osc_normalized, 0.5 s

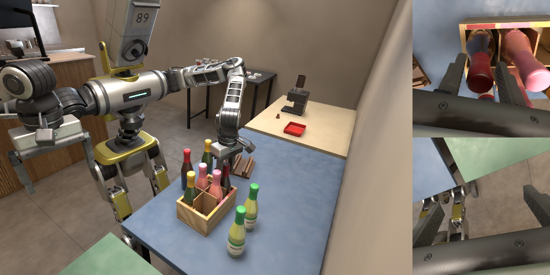R 360 -350 341, 0 0 -100, 0 -100 0, 110. L 477 98 169, 1 1 -100, -16 -99 -1, 42. Base. Camera 847 -430 663, -58 65 -49, 73 68 4

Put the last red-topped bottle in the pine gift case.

[0.000, 0.000, 0.000, 0.000, 0.000, 0.000, -1.00, -0.037, -0.006, 0.289, 0.000, 0.000, 0.000, 0.24, 0.000, 0.000, 0.000]
